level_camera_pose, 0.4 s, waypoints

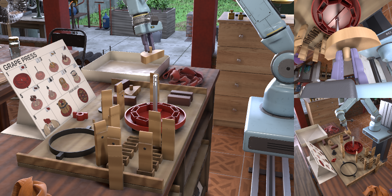R 3 327 1298, 23 94 -26, 75 0 67, 15. Base. Camera 621, 0 37 93, 100 0 0
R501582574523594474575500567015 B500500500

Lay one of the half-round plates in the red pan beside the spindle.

R498590560528594480556500583000
